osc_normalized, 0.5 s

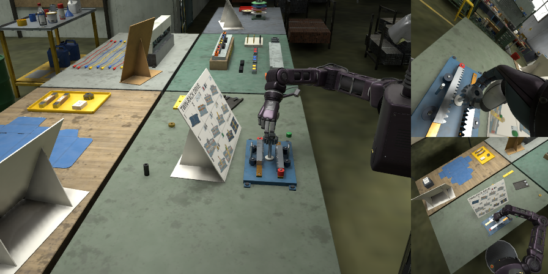R 454 -83 118, 0 0 -100, 0 100 0, 23, tips 13 21 104, 20 57 105, 5 57 105, -8 36 48, -18 35 43. Base. Camera 185 1112 739, 35 -81 -46, -92 -39 -2

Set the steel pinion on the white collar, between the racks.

[-0.002, 0.021, -0.026, 0.048, 0.058, -0.032, 0.80, 0.000, 0.000, 0.000, 0.000, 0.000, 0.000, 0.000, 0.000, 0.000, 0.000, 0.000, 0.000, 0.000, 0.000, 0.000, 0.000, 0.000, 0.000]
